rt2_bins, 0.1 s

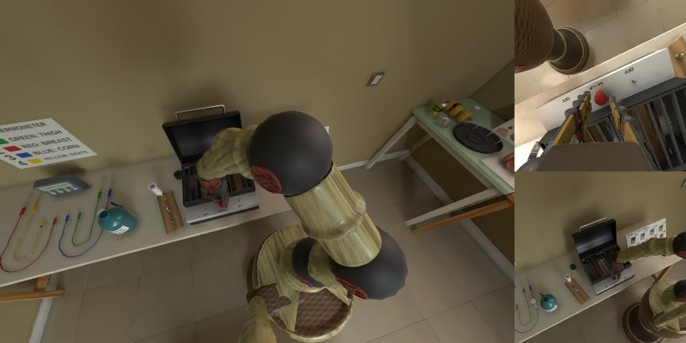R 395 236 176, -1 0 -100, 44 90 -1, 38. Base. Camera 41 172 945, 51 -17 -85, -31 -95 0

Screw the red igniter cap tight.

0 128 128 125 127 128 134 212 128 128 128
